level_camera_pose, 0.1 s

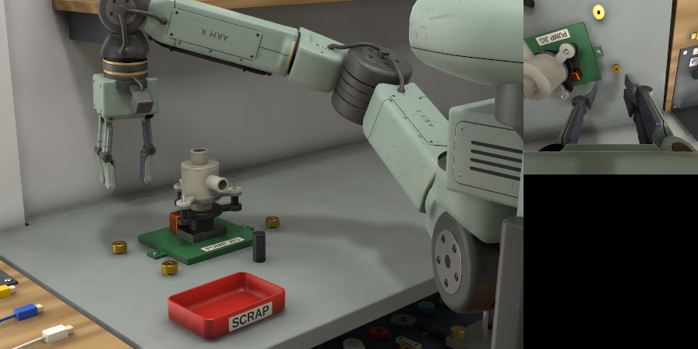R -206 317 1154, -6 100 6, -89 -2 -46, 45. Camera 444, 0 27 96, 100 1 0
R449579538494600506411498454045

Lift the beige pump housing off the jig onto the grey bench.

R455566541495600505414498450071
